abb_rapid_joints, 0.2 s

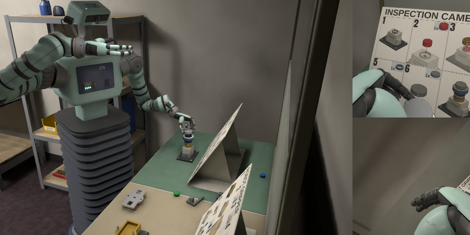R joints 70 64 -29 103 -87 45 -97, 492 -92 1461, -10 99 5, 97 11 -22, 81, tips 13 -10 103, 18 89 104, 3 90 105. L joints -14 21 -3 133 14 -78 118, 397 313 989, 66 -34 -67, -44 -90 2, 23, tips 13 -13 105, 12 -61 105, 5 -37 55. Torso joints 365. Base. Camera 1325 -565 1589, -70 60 -38, 65 76 0
T_ROB_R: MoveAbsJ [69.6,64.2,-29.0,103.0,-86.6,44.9,-96.8], vmax, fine, tool0;
T_ROB_R: g_MoveTo 80.6;
T_ROB_R: Set_thumb [12.6,-10.3,103.3];
T_ROB_R: Set_index [17.8,89.0,104.3];
T_ROB_R: Set_middle [3.4,89.6,105.3];
T_ROB_L: MoveAbsJ [-13.5,21.5,-3.3,132.6,14.2,-77.6,117.8], vmax, fine, tool0;
T_ROB_L: g_MoveTo 23.2;
T_ROB_L: Set_thumb [13.3,-13.4,104.5];
T_ROB_L: Set_index [12.2,-61.2,104.9];
T_ROB_L: Set_middle [5.5,-37.1,54.9];
Set_torso [365.5];
Set_base [0.0,0.0,0.0];

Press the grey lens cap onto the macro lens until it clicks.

T_ROB_R: MoveAbsJ [69.6,64.1,-29.0,103.0,-86.6,44.9,-96.8], vmax, fine, tool0;
T_ROB_L: MoveAbsJ [-13.3,21.3,-3.5,132.0,13.8,-77.2,117.8], vmax, fine, tool0;
T_ROB_L: g_MoveTo 8.3;
T_ROB_L: Set_thumb [14.1,-19.8,103.3];
T_ROB_L: Set_index [13.6,-55.2,104.0];
T_ROB_L: Set_middle [5.5,-37.1,54.8];
